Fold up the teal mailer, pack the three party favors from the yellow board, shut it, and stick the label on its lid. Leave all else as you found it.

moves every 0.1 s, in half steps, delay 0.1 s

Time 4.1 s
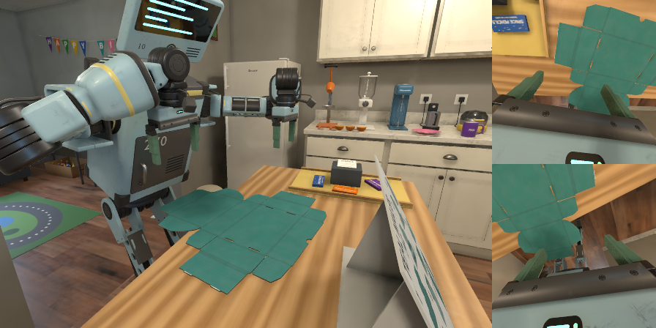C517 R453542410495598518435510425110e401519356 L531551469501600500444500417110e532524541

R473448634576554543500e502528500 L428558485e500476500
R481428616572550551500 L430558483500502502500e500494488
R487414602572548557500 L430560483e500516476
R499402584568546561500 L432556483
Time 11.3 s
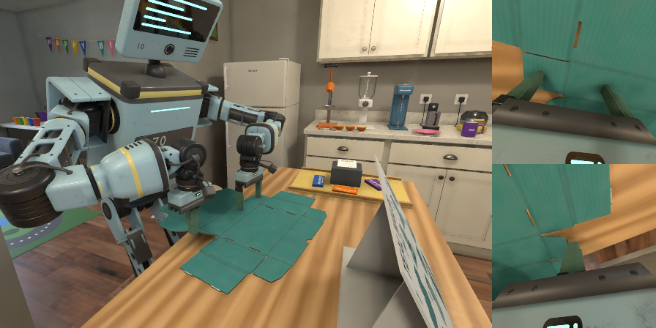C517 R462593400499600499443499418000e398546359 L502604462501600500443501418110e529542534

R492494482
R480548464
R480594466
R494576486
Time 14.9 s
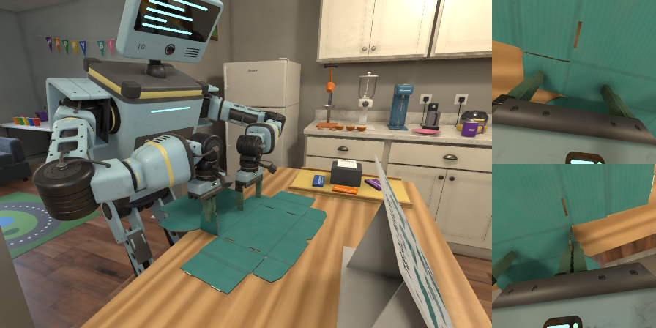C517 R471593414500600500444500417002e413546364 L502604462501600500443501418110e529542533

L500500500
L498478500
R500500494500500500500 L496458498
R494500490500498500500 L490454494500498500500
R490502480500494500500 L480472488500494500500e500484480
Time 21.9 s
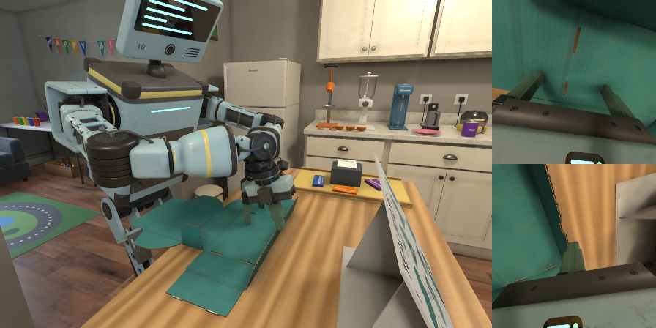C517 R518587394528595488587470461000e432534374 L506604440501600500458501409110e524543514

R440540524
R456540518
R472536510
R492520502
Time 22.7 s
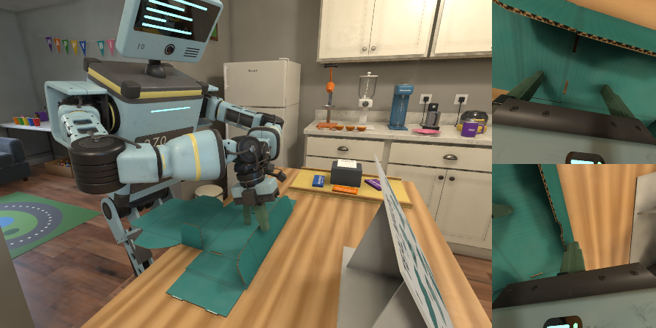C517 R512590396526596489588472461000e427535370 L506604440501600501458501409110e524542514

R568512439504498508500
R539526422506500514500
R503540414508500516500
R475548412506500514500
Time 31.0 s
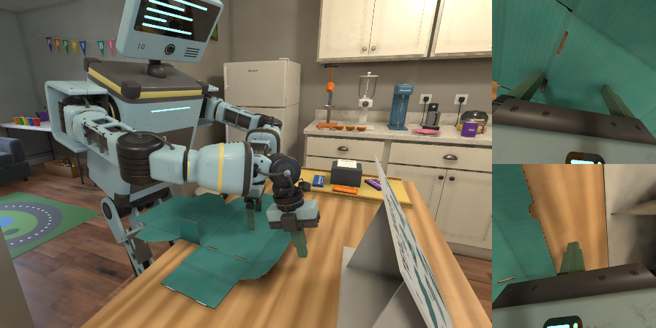C517 R532598379525596489588472462000e441536384 L506603433501600500476501403110e522543508

R462522504
R476510508
R484492508
R482476508
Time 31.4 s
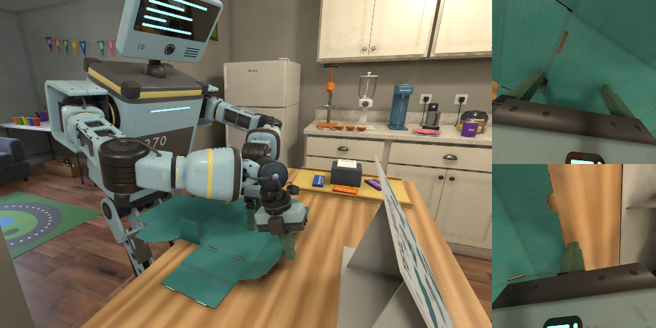C517 R524600381526596489588472462000e435539377 L506603433501600500476501403110e522543508

R472466514
R460462520
R448468528e462480466
R438478532e458484466
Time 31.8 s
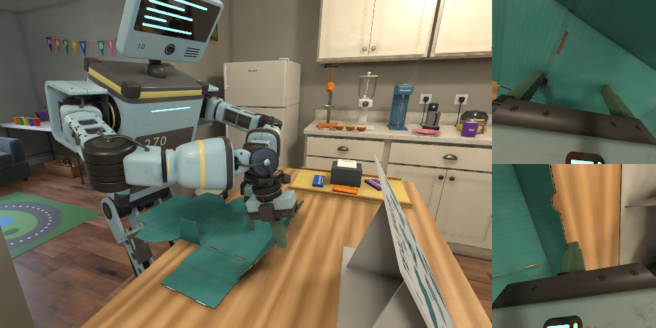C517 R520594384526596489588472462000e430536372 L506603433501600500476501403110e522543508

R436494533e460496472
R442508530e462504478
R452520524
R462526520 L500532496500498502500
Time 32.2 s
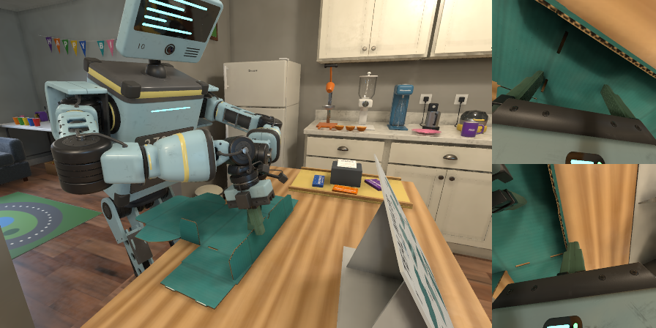C517 R505590392526596489588472462000e421534366 L506603433501600500476500403110e522543508

R472528512
R490516504
R516494490500500502500
R540478476
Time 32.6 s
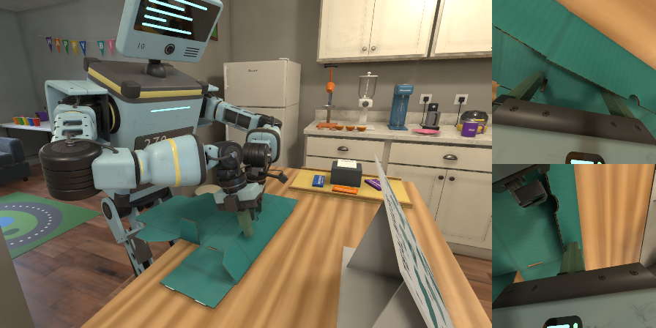C517 R499593395526596489588472462000e417536364 L506603433501600501476501403110e521543508

R570480461
R584492451502500502500 L500532498
R572504439504506508500
R547512428508510516500
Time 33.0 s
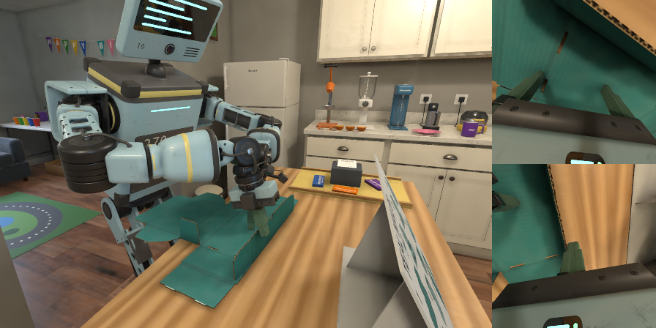C517 R512589388525596489588473462000e425534369 L506603433501600501476501403110e521543508

R513514422510512516500
R489512424508510512500
R484510450504506508500
R496506480
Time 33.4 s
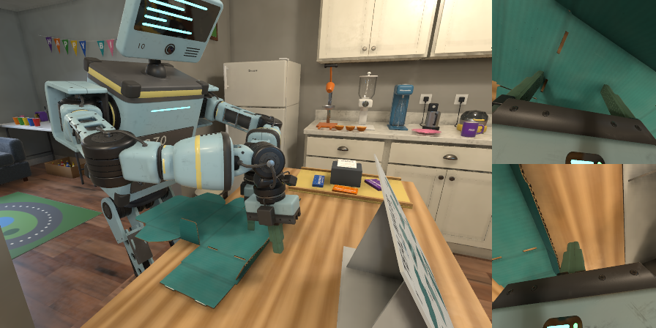C517 R515591373514599493587485453000e431534373 L506603433501600501476501403110e521543508

hold
hold
hold
hold
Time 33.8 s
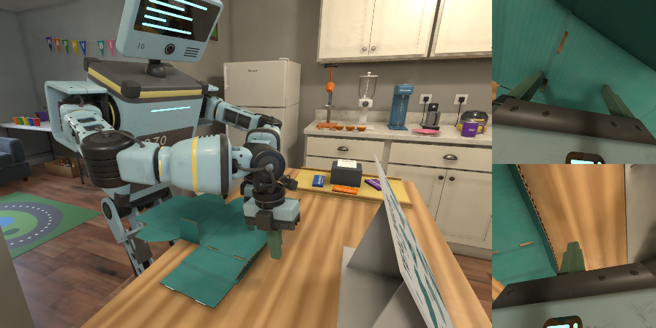C517 R514592370512599494587486453000e431534373 L506603433501600500476501403110e521543508

R504504498
hold
R504502498
Re500492498
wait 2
R494524488504500506500
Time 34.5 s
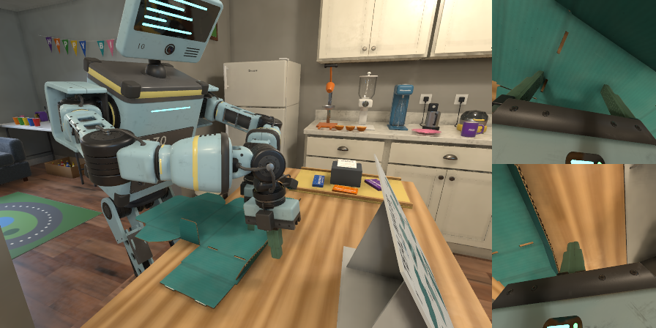C517 R515592371512599494587486453000e431533373 L506603433501600500476501403110e522543508

R486546478508500514500
R482556474510500518500
R480550476508500516500
R474528488
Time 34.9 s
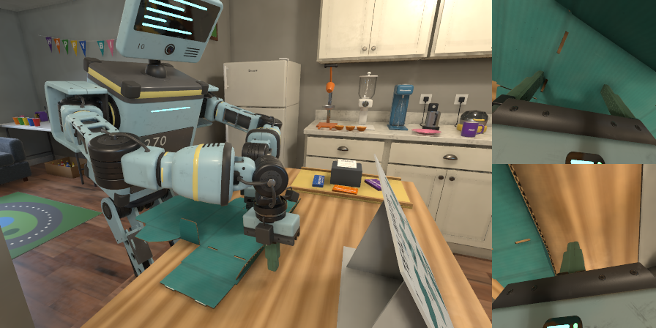C517 R512599367504600498588495452000e434536375 L506603433501600501476501403110e522543508

R466504498
R462490496
R462488494
R466488500502500502500
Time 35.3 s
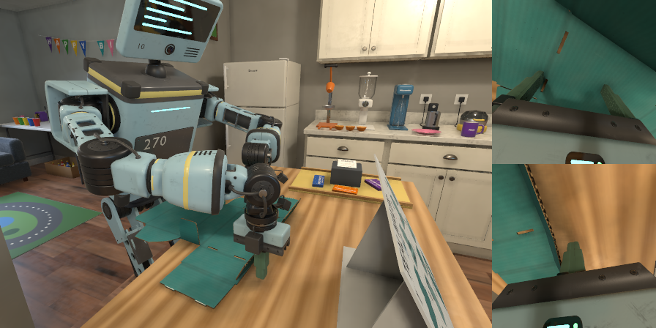C517 R505601366501600499588499452000e428537371 L506603433501600500476501403110e522543508

R468492510
R460498524e460494474
R452502536
R458504542
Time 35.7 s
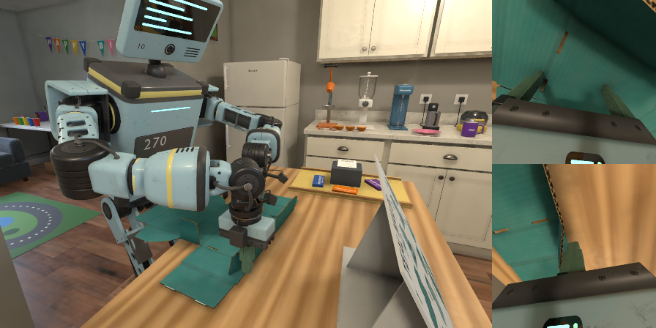C517 R496598369500600500588499452000e420536365 L506603433501600500476501403110e522543508

R472506540
R486504524
hold
R502504498
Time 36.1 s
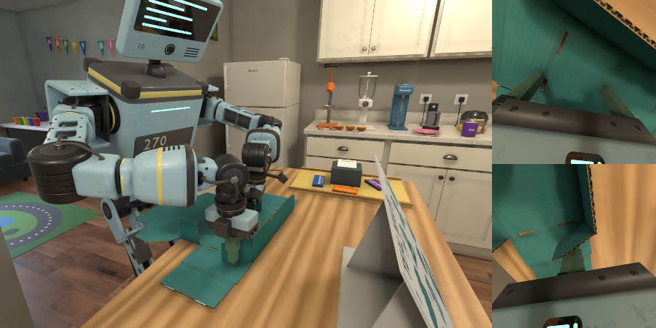C517 R489598377501600500588499452000e414537362 L506603433501600500476501403110e522543508

hold
hold
hold
R502506526
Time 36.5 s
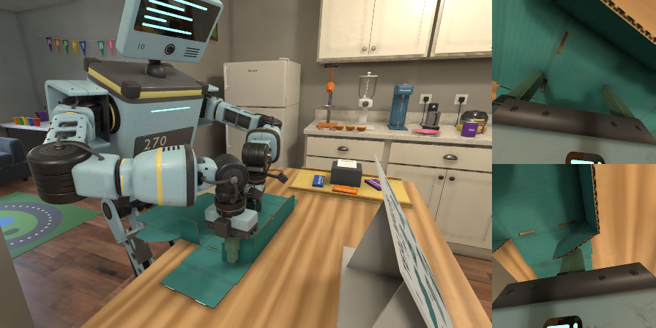C517 R489599377500600500588500452000e414537362 L506603433501600500476501403110e522543508

R504510554
R517514564
R536516558
R550518544
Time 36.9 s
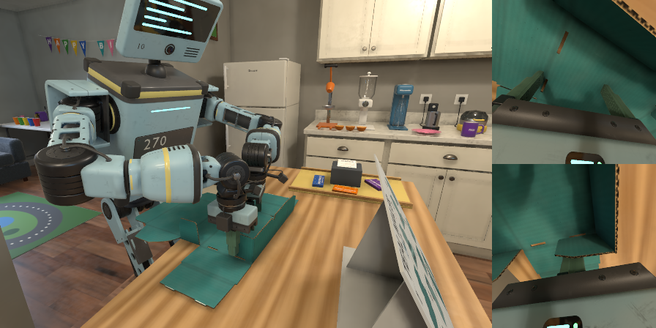C517 R490600386500600500588500452000e417538364 L506603433501600500476501403110e522543508

R552516528
R538510514
R516504502500500500500
R482502488e482492486
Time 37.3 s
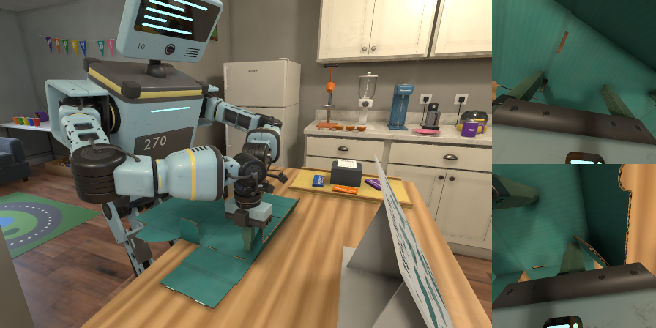C517 R499602394500600500588500452000e426540371 L506603433501600501476501403110e522543508

R456502470
R448498442
R457488424
R476452442
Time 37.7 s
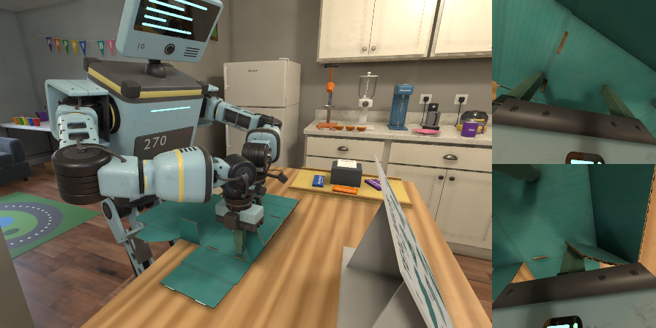C517 R493602390500600500588500452000e419539366 L506603433501600500476501403110e521543508

R494416476
R504398496e502448490
R506404508500500502540e508450496
R510434540500500502540e520468506
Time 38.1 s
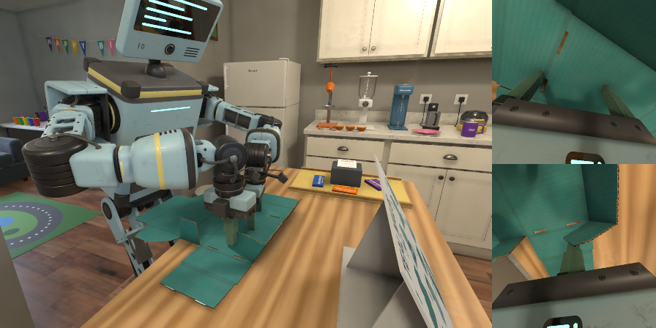C517 R489586381501600500588500452000e414531361 L506603433501600500476501403110e522543508

R515470574500500500540e532488516
R511524578500500500540e532514518
R508562562502500502540e522532516
R502592536502500502538e510544512
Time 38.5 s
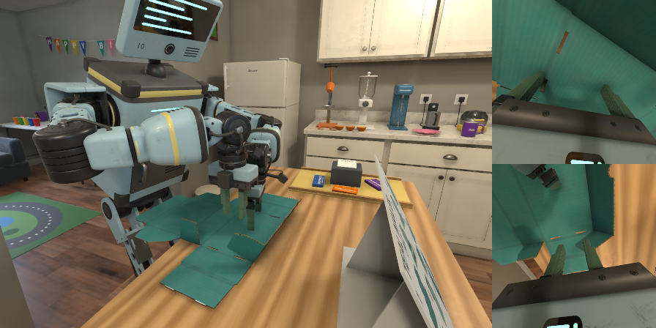C517 R490579393501600499588499452042e419528364 L506603433501600500476501403110e521543508

R500596516
R498586506
R500564500
R502540498
